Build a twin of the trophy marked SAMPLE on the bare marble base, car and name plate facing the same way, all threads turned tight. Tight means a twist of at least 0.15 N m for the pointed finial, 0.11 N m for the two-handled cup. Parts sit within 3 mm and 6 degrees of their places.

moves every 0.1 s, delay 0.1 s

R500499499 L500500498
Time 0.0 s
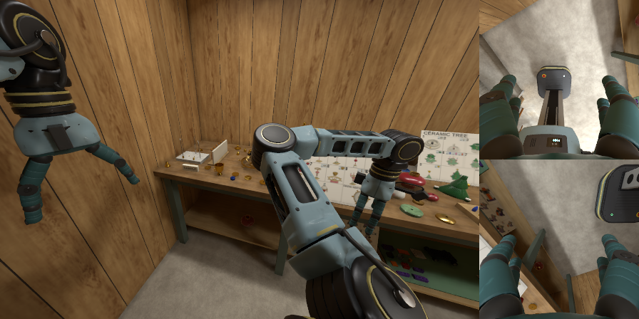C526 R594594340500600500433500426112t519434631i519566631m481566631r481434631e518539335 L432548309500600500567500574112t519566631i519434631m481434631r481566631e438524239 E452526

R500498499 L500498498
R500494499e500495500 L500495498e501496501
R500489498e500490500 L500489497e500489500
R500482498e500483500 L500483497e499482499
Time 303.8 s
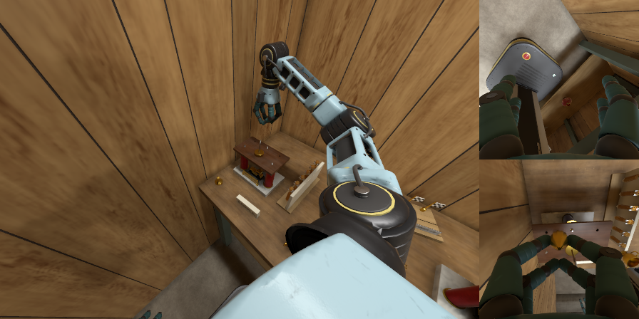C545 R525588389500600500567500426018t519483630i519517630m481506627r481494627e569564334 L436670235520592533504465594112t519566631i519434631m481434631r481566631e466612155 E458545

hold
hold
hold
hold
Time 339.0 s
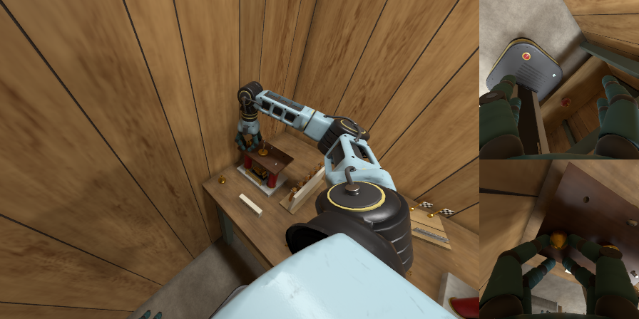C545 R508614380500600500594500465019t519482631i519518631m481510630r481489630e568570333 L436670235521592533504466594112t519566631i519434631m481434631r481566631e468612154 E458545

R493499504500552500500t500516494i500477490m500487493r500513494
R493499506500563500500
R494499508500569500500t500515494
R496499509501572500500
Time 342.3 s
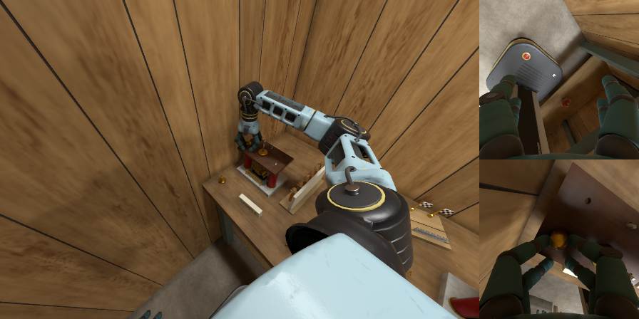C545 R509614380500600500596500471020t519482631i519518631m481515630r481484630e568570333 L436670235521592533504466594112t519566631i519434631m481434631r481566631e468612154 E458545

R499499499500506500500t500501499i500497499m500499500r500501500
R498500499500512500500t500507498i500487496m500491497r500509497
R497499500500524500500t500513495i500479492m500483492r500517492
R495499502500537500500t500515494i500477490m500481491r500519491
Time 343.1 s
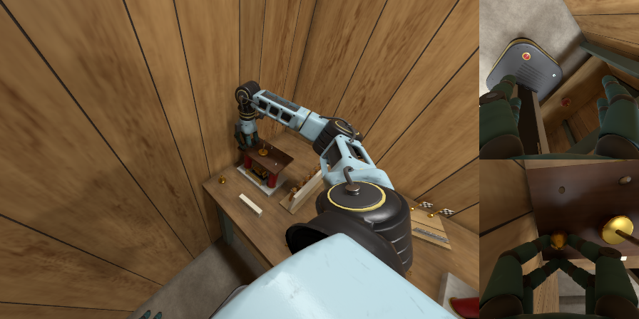C545 R506614382500600500555500417017t519484630i519517631m481506627r481494627e565571334 L436670235521592533504466594112t519566631i519434631m481434631r481566631e468612154 E458545

R498499510501573499500
R500499509500569499500
R501499506500550500500
hold
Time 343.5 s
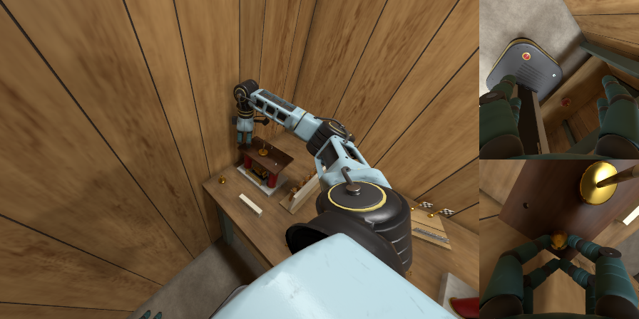C545 R506614386500600500477500403017t518484631i519517631m481506627r481494627e561573335 L436670235520592533504466594112t519566631i519434631m481434631r481566631e468612154 E458545

R500499500
hold
hold
R499499497500493500500t500511496i500482493m500492496r500508496
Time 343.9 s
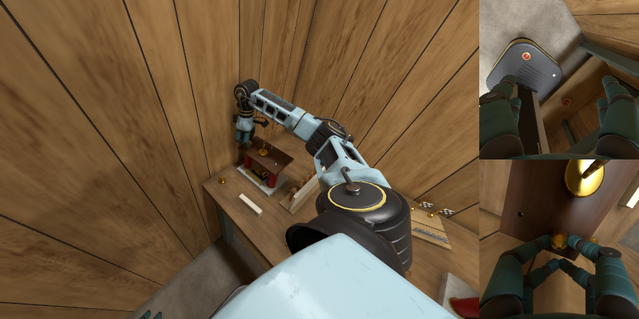C545 R506614386500600500463500407017t518484631i519517631m481506627r481494627e561573335 L436670235521592533504466594112t519566631i519434631m481434631r481566631e468612154 E458545

R499499496500484500500t500504499i500494498m500497499r500503499
R498499493500467500500t500499500i500501500m500501500r500499500
R499499490500451500500t500497500i500503500m500503500r500497500
R500499488500440500500t500495500i500505500m500505500r500495500
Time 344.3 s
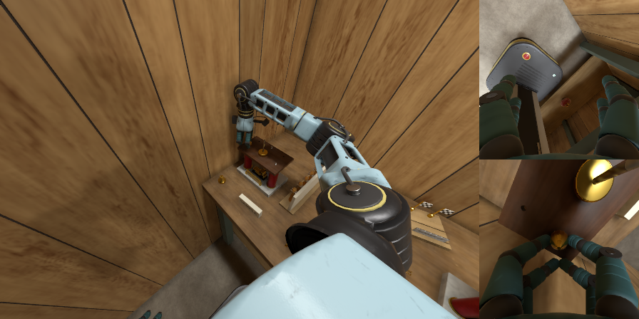C545 R505614385500600500485500401021t519482631i519519631m481507628r481493628e561573335 L436670235521592533504466594112t519566631i519434631m481434631r481566631e468612154 E458545

R502499488500435500500t500494500i500507500m500511502r500489502
R504499489500434500500t500495500i500503500m500512503r500488503
R506499490500434500500t500499500m500511503r500489503
R507499491500434500500m500507502
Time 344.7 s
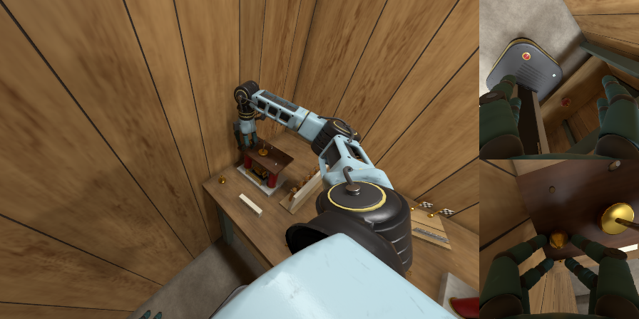C545 R506614382500600500556500417032t519476631i519524631m481517630r481483630e564572334 L436670235521592533504466594112t519566631i519434631m481434631r481566631e468612154 E458545

R508499493500438500500m500504501r500496501
R506499495500456500500
R504499497500476500500m500502500r500498500
hold
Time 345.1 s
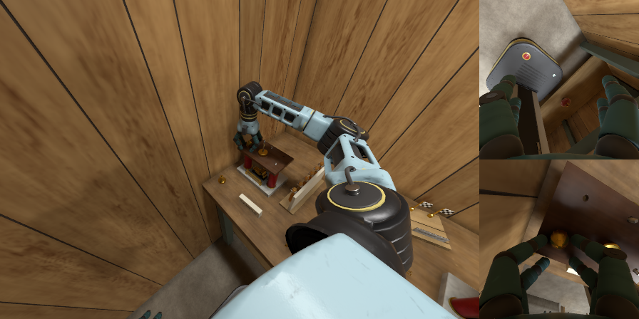C545 R508614380500600500594500467031t519477631i519524631m481522631r481478631e567570333 L436670235521592533504466594112t519566631i519434631m481434631r481566631e468612154 E458545

hold
hold
hold
Rt500511500i500489500m500489500r500511500
R501500499t500503499i500494499m500495499r500505499
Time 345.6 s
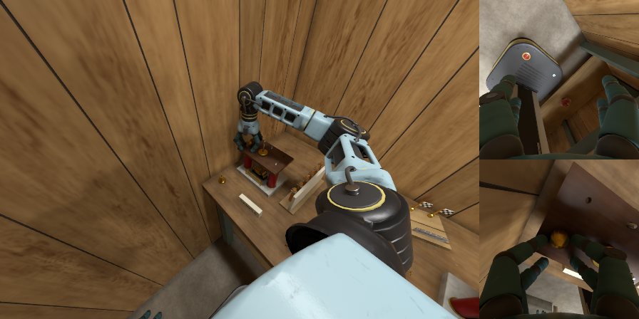C545 R509614380500600500596500471030t519477631i519523631m481523631r481477631e568570333 L436670235521592533504466594112t519566631i519434631m481434631r481566631e468612154 E458545

R501500499500501500500t500503500i500496500m500497500r500503500
Ri500501500m500495500r500504500
R500499499500502500500t500499500m500496500
R499499499500503500500m500496500
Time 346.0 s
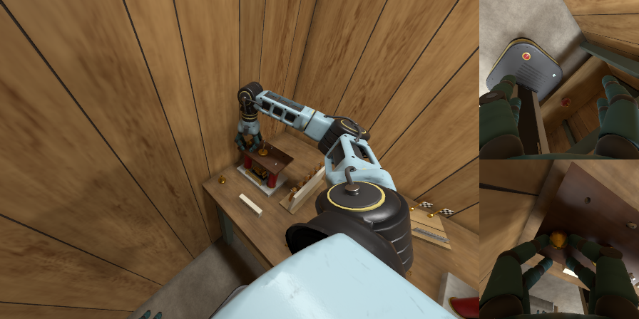C545 R509614380500600500595500470022t519481631i519519631m481516631r481483631e568570333 L436670235521592533504466594112t519566631i519434631m481434631r481566631e468612154 E458545

R499499499500507500500t500503499i500495499m500497499r500503499
R498499499500512500500t500509497i500486495m500489495r500510495
R496499500500524500500t500514495i500478491m500482491r500518491
R494499502500537500500t500515494i500477490m500483491r500518491
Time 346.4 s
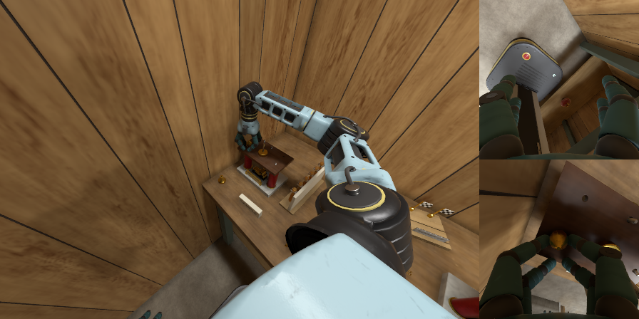C545 R508614380500600500592500461019t519482630i519518631m481509628r481491628e568570333 L436670235520592533504466594112t519566631i519434631m481434631r481566631e468612154 E458545

R493499504501551500500m500488494r500512494
R493499506501562500500t500514495r500511495
R494498508501569500500
R496498509500572500500
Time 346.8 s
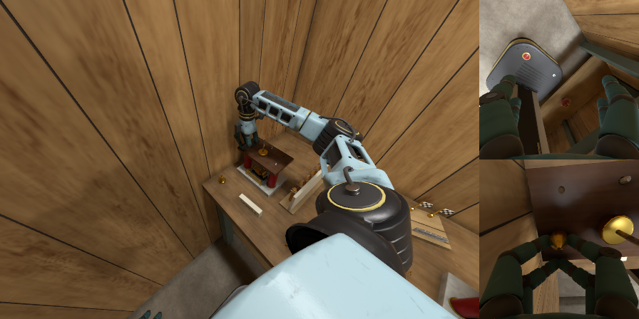C545 R506614382500600500555500417018t519483630i519517631m481505627r481494627e565571334 L436670235521592533504466594112t519566631i519434631m481434631r481566631e468612154 E458545

R498498510500573500500
R500499510500569500500
R501499506501550500500
hold
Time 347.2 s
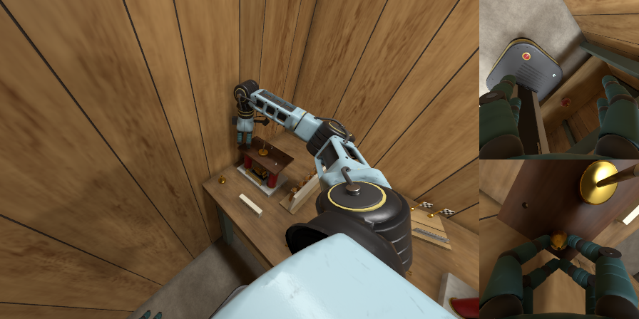C545 R506614385500600499477499403018t519483630i519517631m481505627r481494627e561573335 L436670235521592533504466594112t519566631i519434631m481434631r481566631e468612154 E458545

hold
hold
hold
hold
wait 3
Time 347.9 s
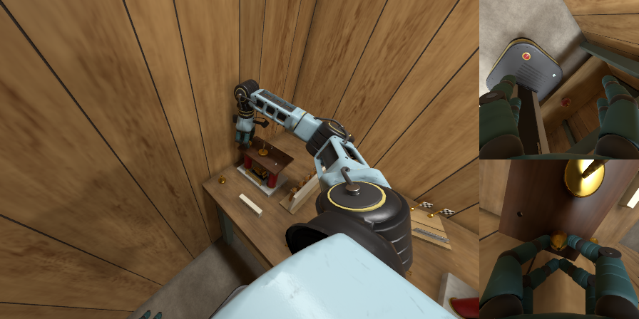C545 R506614386500600500463500407018t519483630i519517631m481505627r481494627e561573335 L436670235521592533504466594112t519566631i519434631m481434631r481566631e468612154 E458545

hold
R500498497500494500500t500507498i500489496m500494498r500506498
R499498495500484500500t500501500i500501500m500501500r500501500
R499498492500467500500t500498500i500502500m500502500r500498500
R499498490500451500500t500496500i500504500m500504500r500496500
R500499489500440500500t500495500i500505500m500510501r500490501
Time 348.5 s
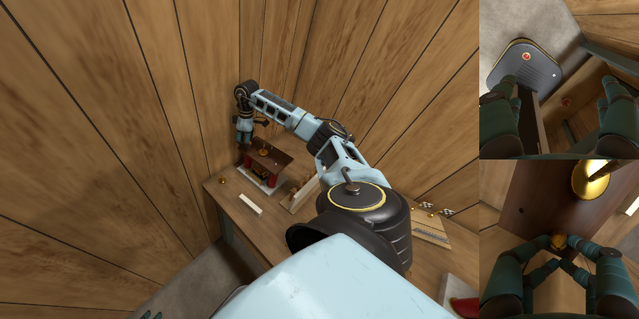C545 R506614385500600500478500402021t519481631i519518631m481507628r481493628e562573335 L436670235521592533504466594112t519566631i519434631m481434631r481566631e468612154 E458545

R502499488500435500500t500494500m500512502r500488502
R504499489500434500500t500497500m500511502r500489502
R506499490500434500500t500501500m500508502r500492502
R508499491500434500500t500502500
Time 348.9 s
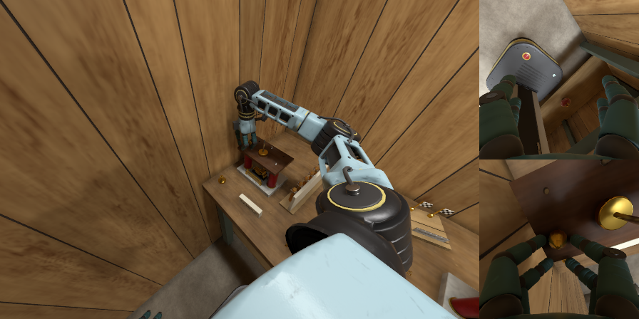C545 R506614382500600500548500412032t519475631i519523631m481518629r481482629e565572334 L436670235521592533504466594112t519566631i519434631m481434631r481566631e468612154 E458545

R509499493500438500500m500503501r500497501
R506499495500456500500m500502501
R503499497500476500500
hold
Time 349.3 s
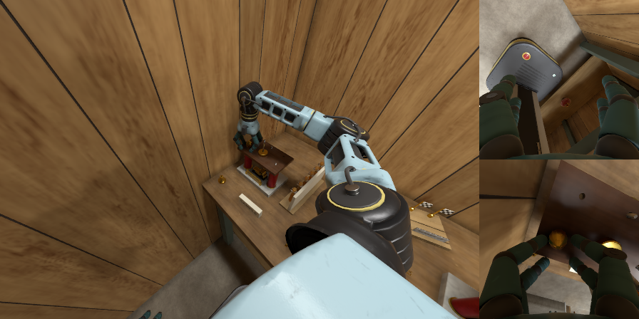C545 R508614380500600500593500464030t519477631i519523631m481523631r481478631e568570333 L436670235521592533504466594112t519566631i519434631m481434631r481566631e468612154 E458545

Rr500499500
hold
hold
R501499499t500511500i500489500m500489500r500511500
R500499500500501500500t500503500i500495499m500494499r500505499
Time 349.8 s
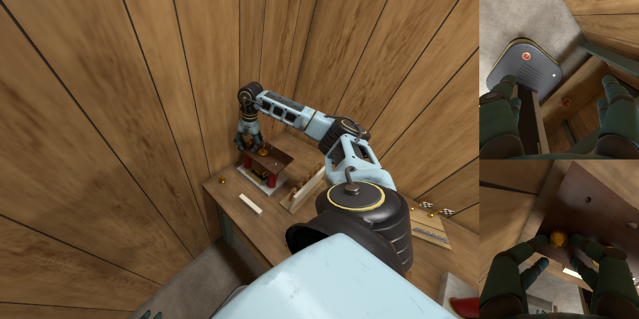C545 R509614380500600500596500471030t519477631i519523631m481523631r481477631e568570333 L436670235521592533504466594112t519566631i519434631m481434631r481566631e468612154 E458545

Rt500502500i500497500m500496500r500503500
R500499500t500499500m500495500r500504500
R500499500500501500500
R500499499500503500500
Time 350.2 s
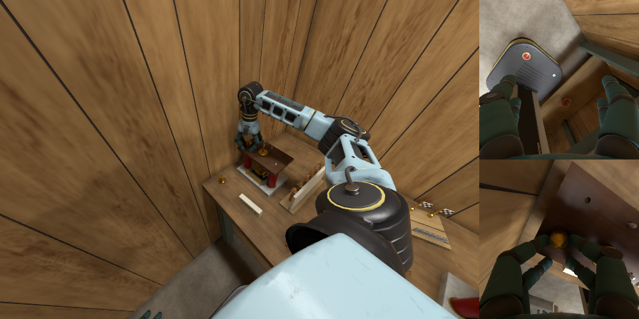C545 R509614380500600500595500470022t519481631i519519631m481517631r481483631e568570333 L436670235521592533504466594112t519566631i519434631m481434631r481566631e468612154 E458545

R499499499500507500500t500504499i500494499m500496499r500504499
R498499499500512500500t500510497i500485495m500488495r500512495
R496499500500524500500t500515494i500478491m500481490r500519491
R495499502500537500500t500515494i500478490m500482490r500517491
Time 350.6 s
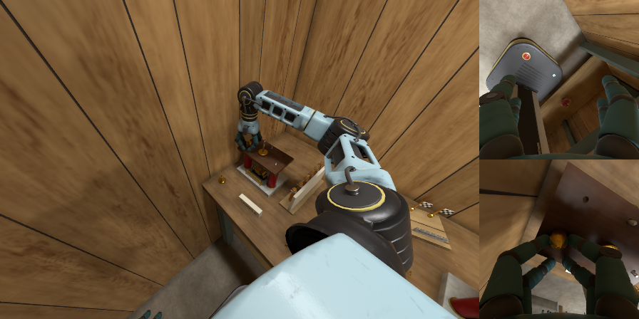C545 R508614380500600500593500464019t519482631i519517631m481510630r481489630e568570333 L436670235521592533504466594112t519566631i519434631m481434631r481566631e468612154 E458545

R493499504501552500500t500515494i500477490m500486493
R493499506501563500500
R494499508501569500500
R496498510500572500500
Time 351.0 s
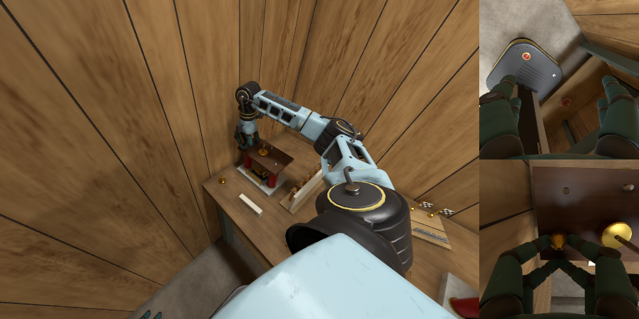C545 R507614382500600500563500422018t518483630i519517631m481505628r481494627e565571334 L436670235521592533504466594112t519566631i519434631m481434631r481566631e468612154 E458545

R498498510500572500500
R500499510500569500500
R501499506500549500500
R501498503501527500500
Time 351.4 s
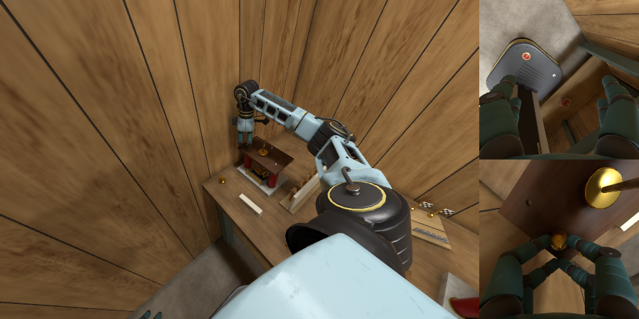C545 R506614385500600500485500401017t518483630i519517631m481505628r481494627e562573335 L436670235521592533504466594112t519566631i519434631m481434631r481566631e468612154 E458545

hold
hold
hold
hold
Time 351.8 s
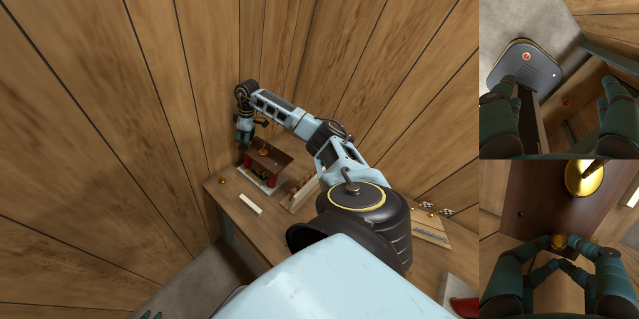C545 R506614386500600500462500407018t518483630i519517631m481505628r481494627e561573335 L436670235521592533504466594112t519566631i519434631m481434631r481566631e468612154 E458545

R499499498500493499500t500507498i500488496m500493497r500507497
R499499496500484499500t499500500i500499500m500499500r500499500
R499499493500466500500t500498500i500502500m500502500r500498500
R499499491500451500500t500496500i500504500m500504500r500496500
R500499489500439500500t500494500i500506500m500512501r500491501
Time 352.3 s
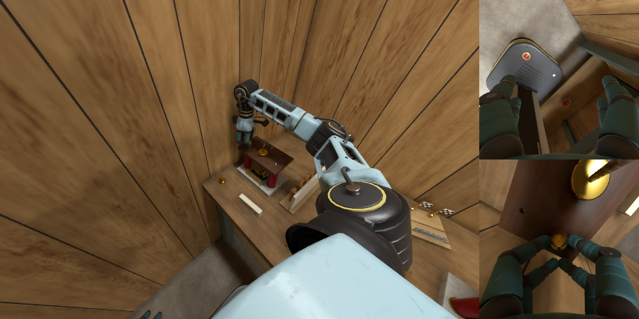C545 R506614386500600500478500403021t518481631i519519631m481506629r481492628e561573335 L436670235521592533504466594112t519566631i519434631m481434631r481566631e468612154 E458545

R502499488500435500500t500494500m500514502r500488502
R504499488500434500500t500498500i500502500m500512502r500489502
R506499490500434500500m500508502r500492502
R507499492500434500500
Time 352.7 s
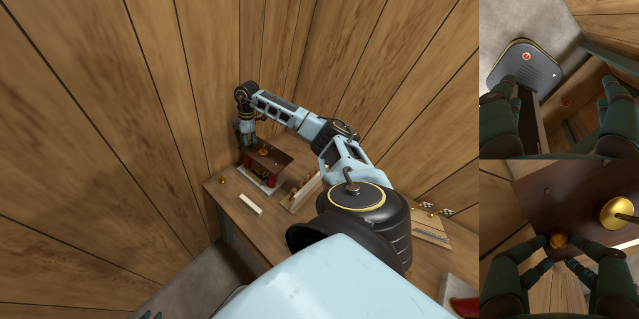C545 R506614382500600500548500412032t518476631i519524631m481518630r481482630e564572334 L436670235521592533504466594112t519566631i519434631m481434631r481566631e468612154 E458545

R508499493500437500500
R506499495500455500500m500502500
hold
R501499498500492500500
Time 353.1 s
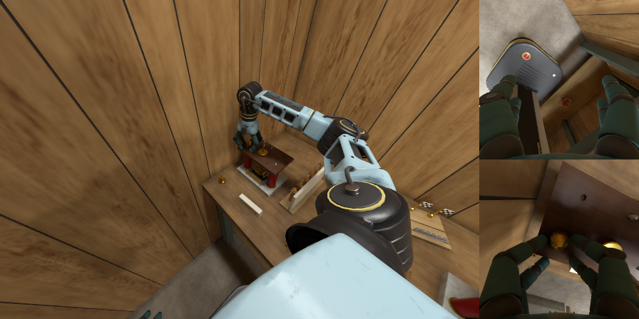C545 R508614380500600500593500464031t518476631i519524631m481523631r481477631e568570333 L436670235521592533504466594112t519566631i519434631m481434631r481566631e468612154 E458545

R500499499500498500500r500499500
hold
hold
hold
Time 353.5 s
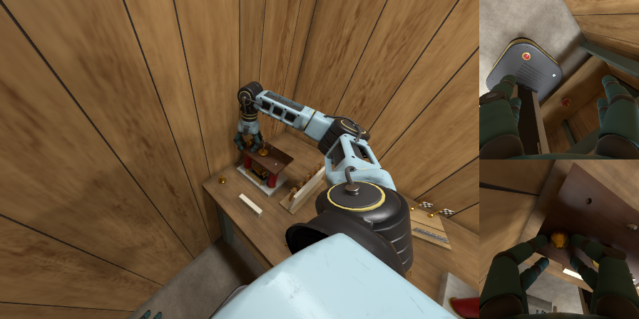C545 R509614380500600500596500472031t518476631i519524631m481524631r481477631e568570333 L436670235521592533504466594112t519566631i519434631m481434631r481566631e468612154 E458545

R501500498t500511500i500489500m500489500r500511500
R501500498500501500500t500503500i500494499m500494499r500505499
Rt500502500i500496500m500496500r500503500
R500499499500501500500m500495500r500504500
R500499499500501500500
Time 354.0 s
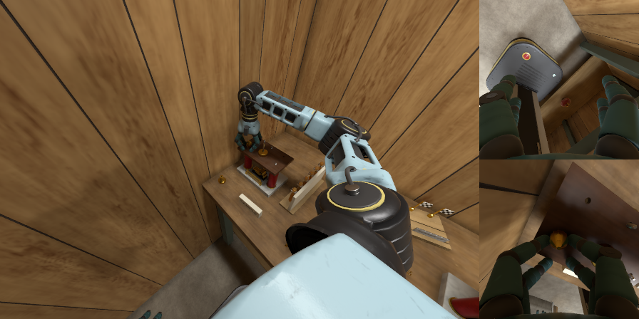C545 R509614380500600500596500471022t518480631i519519631m481517631r481482630e568570333 L436670235521592533504466594112t519566631i519434631m481434631r481566631e468612154 E458545

R499499499500503500500
R499499499500507500500t500503499i500494498m500496498r500503499
R498499499500512500500t500509497i500485494m500489495r500511495
R496499500500524500500t500514495i500477490m500482491r500518491
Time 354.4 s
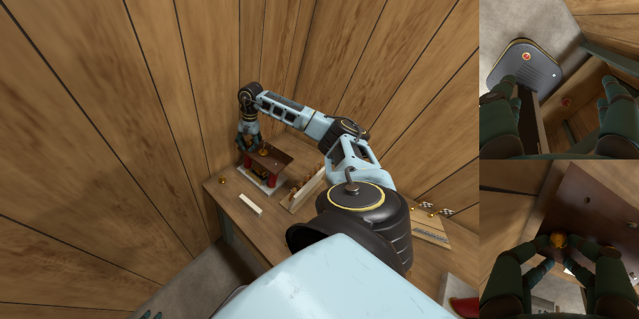C545 R509614380500600500595500468021t518481631i519518631m481513631r481486631e568570333 L436670235521592533504466594112t519566631i519434631m481434631r481566631e468612154 E458545

R495499502500537500500t500514495i500477490m500483492r500517492
R493499504500552500500t500514495i500477490
R493499506501562500500
R494499508501569500500
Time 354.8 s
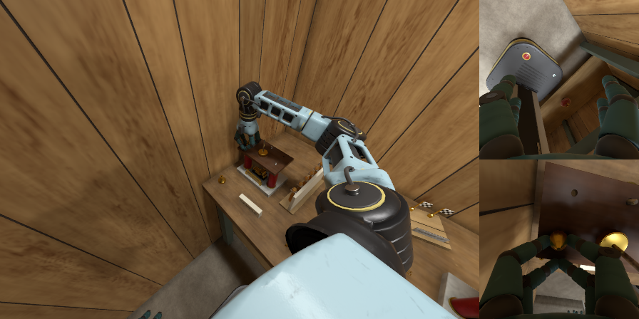C545 R507614381500600500576500436018t518483630i519516631m481505627r481494627e566571334 L436670235521592533504466594112t519566631i519434631m481434631r481566631e468612154 E458545

R496499509500572500500
R498499510500573500500
R500499510500569500500
R501499507500550499500
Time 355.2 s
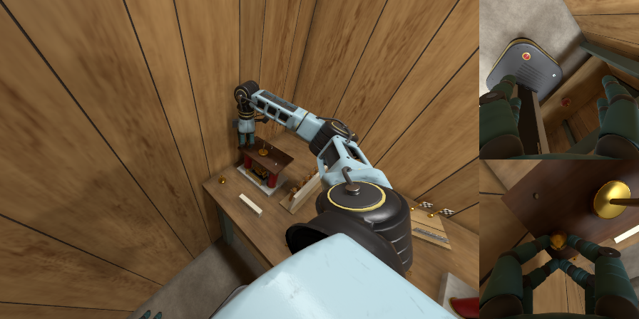C545 R506614384500600500506500400017t518483630i519516631m481505627r481494627e563573335 L436670235521592533504466594112t519566631i519434631m481434631r481566631e468612154 E458545

hold
hold
R500499499501502500500
hold
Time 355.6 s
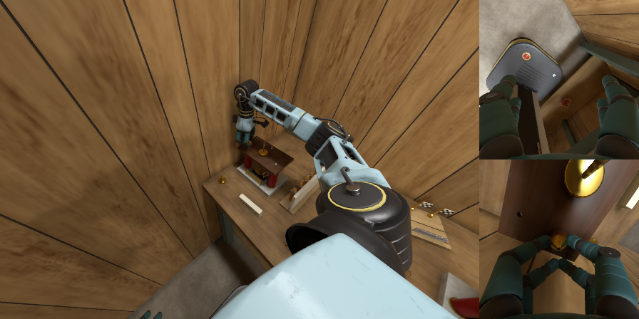C545 R506614386500600500463500407017t518483630i519516631m481505627r481494627e561573335 L436670235521592533504466594112t519566631i519434631m481434631r481566631e468612154 E458545

hold
hold
R500499498500493500500t500507498i500488496m500494497r500506497
R500499496500484500500t500501500i500501500m500501500r500501500
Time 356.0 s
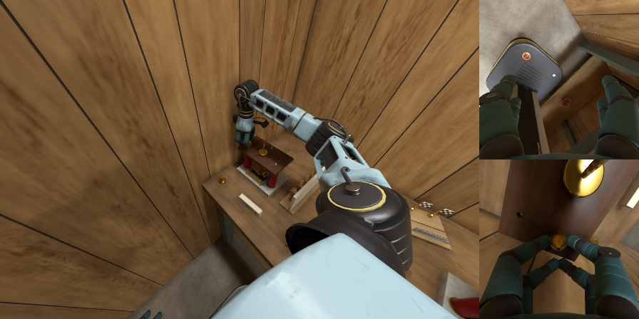C545 R506614386500600500463500407017t518483630i519516631m481505627r481494627e561573335 L436670235521592533504466594112t519566631i519434631m481434631r481566631e468612154 E458545

R499498493500466500500t500498500i500502500m500502500r500498500
R499499491500451500500t500496500i500504500m500504500r500496500
R500498489500440500500t500494500i500505500m500511501r500490501
R502499488500435500500t500494500m500513502r500488502
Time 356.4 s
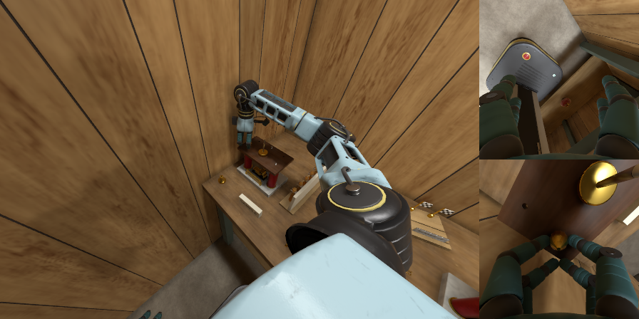C545 R505614385500600500493500400023t518480631i519519631m481508628r481492628e562573335 L436670235521592533504466594112t519566631i519434631m481434631r481566631e468612154 E458545

R504499489500434500500t500498501m500512503r500489503
R506499490500434500500m500508502r500492502
R508499491500434500500
R508499493500437500500
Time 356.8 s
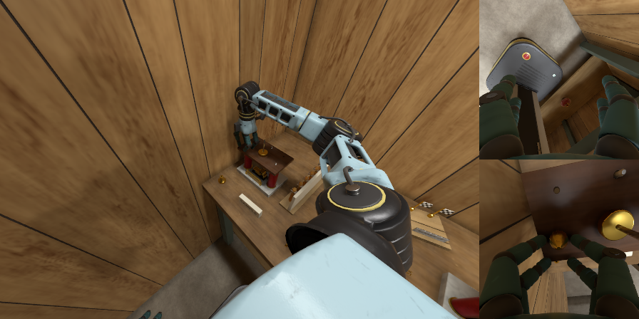C545 R507614381500600500563500423031t518476631i519523631m481521630r481480630e565571334 L436670235521592533504466594112t519566631i519434631m481434631r481566631e468612154 E458545

R506499495500455500500
R503499497500476500500
hold
R500499499500498500500
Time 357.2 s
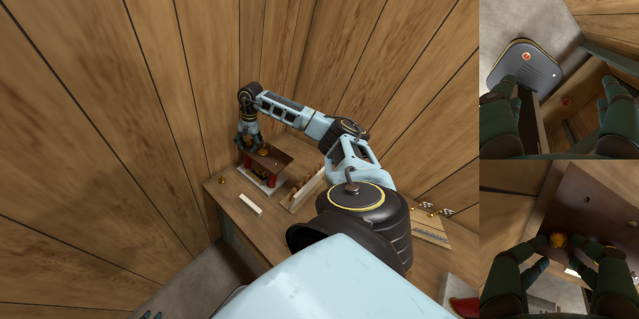C545 R509614380500600500595500470031t518476632i519523631m481522631r481478631e568570333 L436670235521592533504466594112t519566631i519434631m481434631r481566631e468612154 E458545

hold
hold
hold
R501499499t500511500i500489500m500490501r500510501
R501499499500501500500t500505498i500494498m500495499r500505499
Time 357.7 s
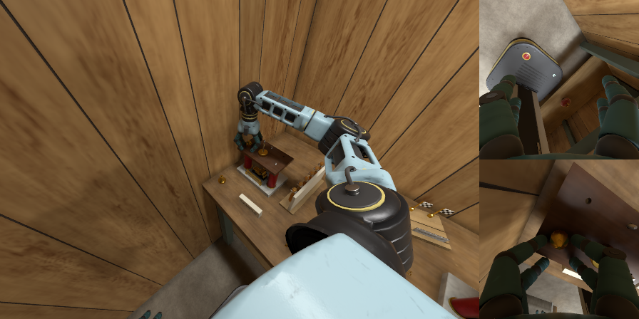C545 R509614380500600500596500472031t518476632i519523631m481522631r481477631e568570333 L436670235521592533504466594112t519566631i519434631m481434631r481566631e468612154 E458545

Rt500505499i500496500m500497500r500503500
Rt500503499i500498499m500498499r500502499
R500499498500501500500t500509498i500489497m500490497r500510497
R500499498500503500500t500514495i500481492m500482493r500518493
